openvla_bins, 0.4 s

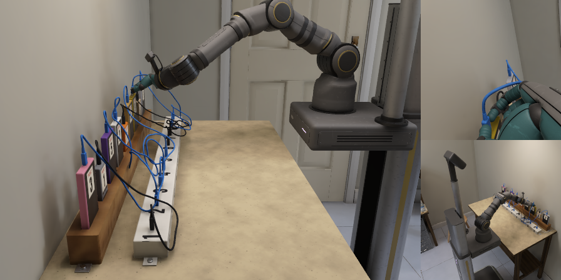R -235 -148 1176, -87 45 19, 3 -34 94, 2, tips 16 28 91, 16 48 92, 5 37 53. Base. Camera 1243, 1 -95 -33

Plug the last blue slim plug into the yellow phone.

126 127 129 128 127 130 1 128 128 128 128 128 128 128 128 128 128 128 128
